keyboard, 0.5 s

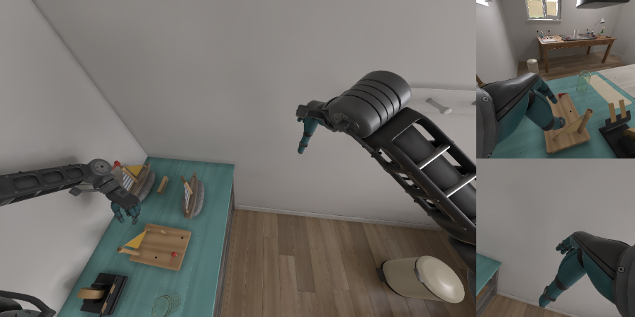R 184 324 335, -8 99 12, 22 -10 97, 96, tips 15 -12 123, 21 106 124, 4 106 125, -13 107 122. L -431 645 176, -8 84 -54, -99 0 14, 21, tips 16 -22 124, 15 -72 125, 6 -43 74, -10 -40 66. Base. Camera 855, 0 80 60, 100 0 0

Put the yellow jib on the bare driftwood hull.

L> a11 f20 s51 k3 e1 j1 x1
